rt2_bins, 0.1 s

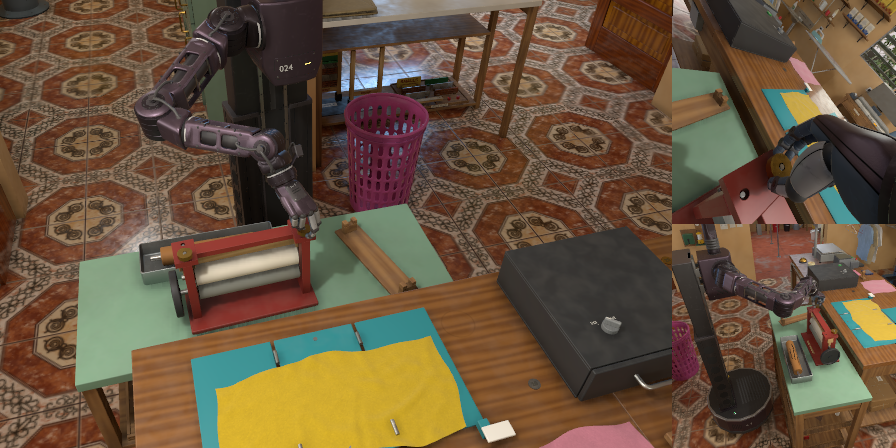R 551 -177 215, 1 0 -100, 95 31 1, 22, tips 10 22 104, 21 55 105, 5 58 106, -8 34 48, -18 34 44. Base. Camera 1430 -571 1080, -66 35 -66, 46 89 2

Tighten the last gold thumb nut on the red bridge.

0 128 128 128 128 128 128 231 128 128 128 128 128 128 128 128 128 128 128 128 128 128 128 128 128 128
